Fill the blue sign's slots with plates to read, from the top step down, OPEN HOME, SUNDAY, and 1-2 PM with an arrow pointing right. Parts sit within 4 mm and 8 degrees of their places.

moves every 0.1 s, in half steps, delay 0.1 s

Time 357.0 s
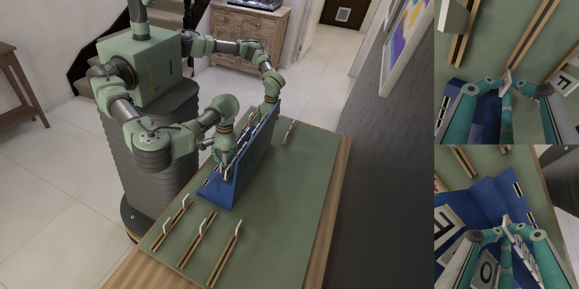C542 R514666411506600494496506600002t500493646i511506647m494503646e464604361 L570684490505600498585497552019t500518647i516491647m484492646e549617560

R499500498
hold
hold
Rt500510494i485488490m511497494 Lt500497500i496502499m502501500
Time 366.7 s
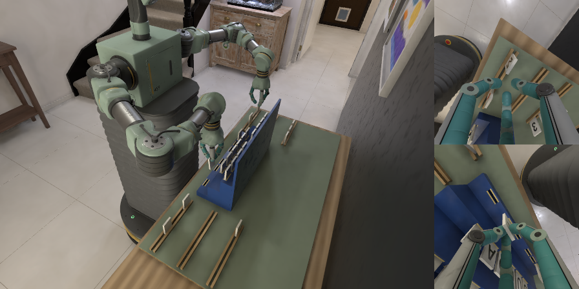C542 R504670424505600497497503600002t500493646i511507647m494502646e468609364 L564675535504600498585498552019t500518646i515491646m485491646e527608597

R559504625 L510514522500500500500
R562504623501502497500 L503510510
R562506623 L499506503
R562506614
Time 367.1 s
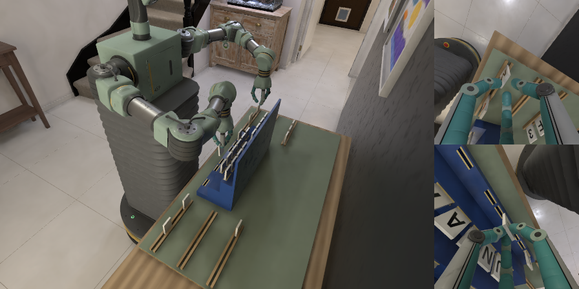C542 R514671445505600497497503600002t500493646i511507647m494502646e484612382 L567678540504600497585498552019t500518646i515491646m485491646e525608599

R560508602
R553510581
R545510558
R534510534
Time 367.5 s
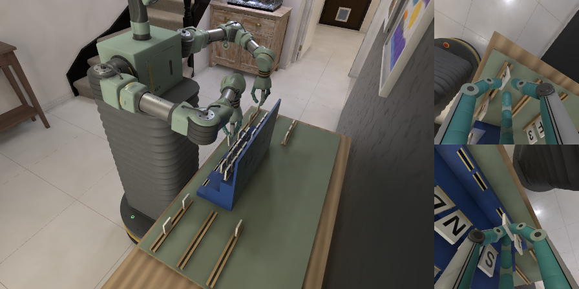C542 R525673462505600497498503600002t500493646i511507647m494502646e495613399 L567679540505600497585498552019t500518646i515491646m485491646e525608599

R525508516
R515506506 L497496499
R507502501
R502500499
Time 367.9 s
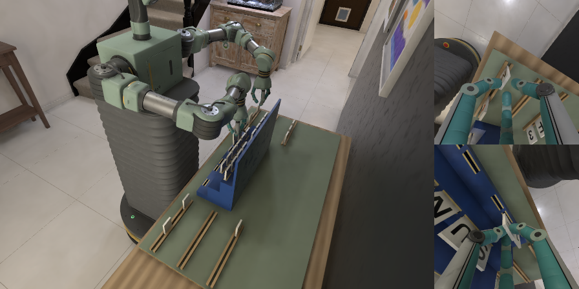C542 R530675467505600497498503600002t500493646i511507647m494502646e497614404 L567678540505600497585498552019t500518646i515491646m485491646e525608599

hold
hold
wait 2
R495498496 L496496497
hold
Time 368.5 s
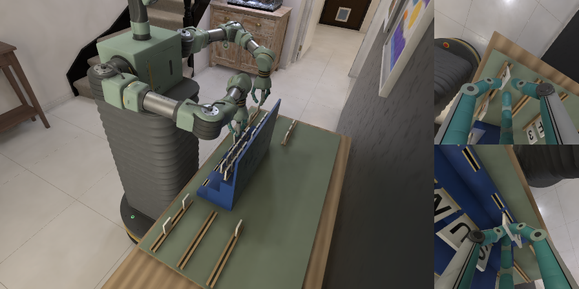C542 R530675467506600497498503600002t500493646i511507647m494502646e497614405 L567678540505600497585498552019t500518646i515491646m485491646e525608599

R495498496 L495496496
hold
hold
hold
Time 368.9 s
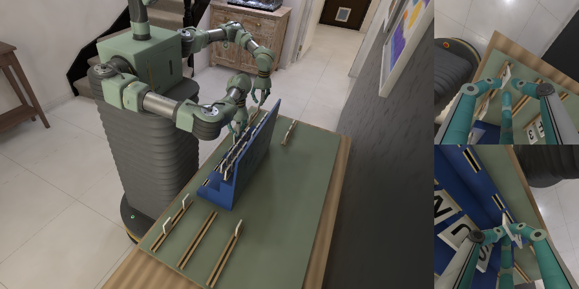C542 R530675466506600497498503600002t500493646i511507647m494502646e497614404 L567678540505600497585498552019t500518646i515491646m485491646e525608599

R497498499498498501500
R498500501496496502500
R497504504495492503500
R496508505495492503500
R495512503
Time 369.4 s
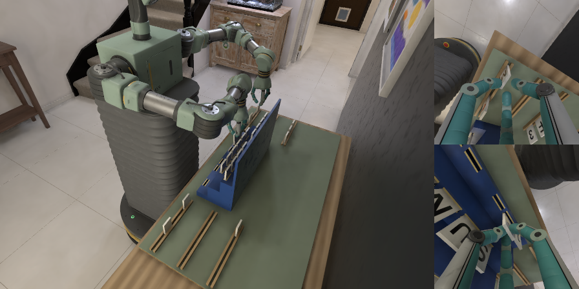C542 R530676466505600496495504600002t500493646i511507647m494502646e497614405 L567678540505600497585498552019t500518646i515491646m485491646e525608599

R498512501
R499512498
R503510496
R503510496
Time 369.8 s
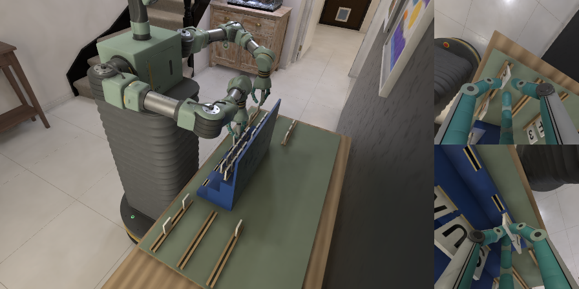C542 R530678467504600495494506600002t500493646i511507647m494502646e497614406 L567678540505600497585498552019t500518646i515491646m485491646e525608599

R504508495
R504508495
hold
hold
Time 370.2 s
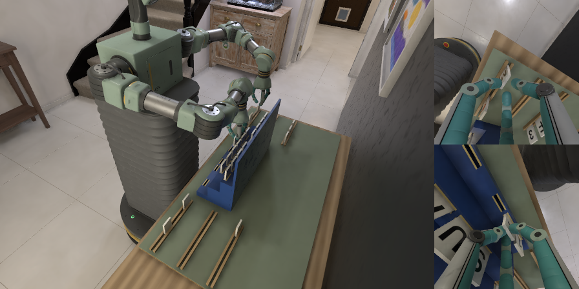C542 R531680466504600495494506600002t500493646i511506647m494502646e497616406 L567678540505600497585498552019t500518646i515491646m485491646e525608599

hold
Rt500511494i483490490m513493491
Rt500505497i492495496m506497496
Rt500499500i501500500m499500500
Rt500498500i501501500m499501500
Rt500497500i502501500m498502500
Rt500496500i503502500m497502500
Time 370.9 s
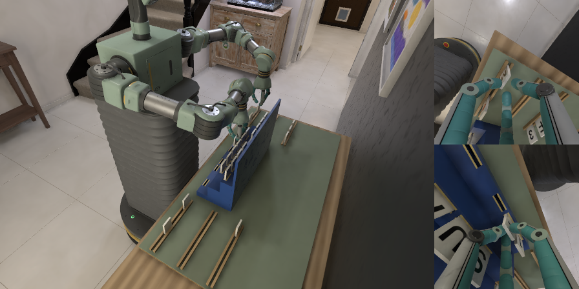C542 R532680466504600495494506600005t500491646i513507648m492503646e497616406 L567678540505600497585498552019t500518646i515491646m485491646e525608599

Rt500492500i505503499m493505500
Rm493505500
Ri501501499
Ri499499500m497502501
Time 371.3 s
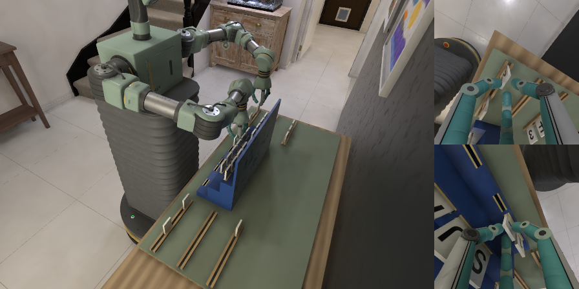C542 R532680466504600495494506600017t500484646i517510647m487507646e497616406 L567678540505600497585498552019t500518646i515491646m485491646e525608599

Ri498499500
R497486499
R496472497t500499500
R486456487
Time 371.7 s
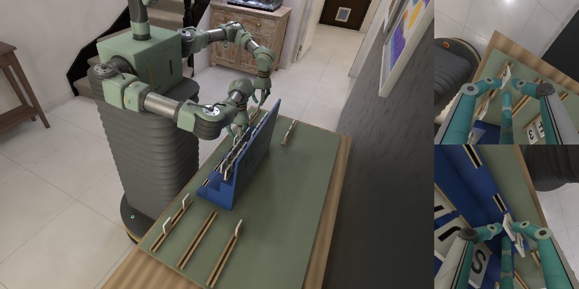C542 R531680466504600495494506600020t500483646i516509647m484509647e497616406 L567678540505600497585498552019t500518646i515491646m485491646e525608599

R475448470
R457454441
R440466414
R428482393
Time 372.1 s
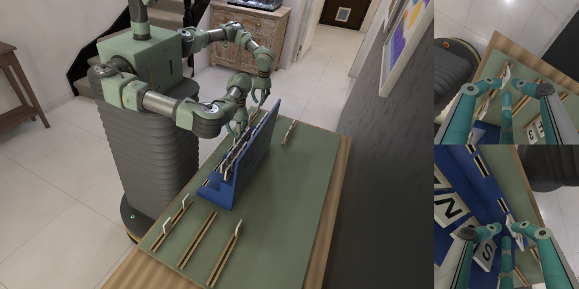C542 R529673462504600495494506600020t500482646i516509647m484509647e496611402 L567678540505600497585498552019t500518646i515491646m485491646e525608599

R422492381
R422498376500502500500
R423500375
R426502376
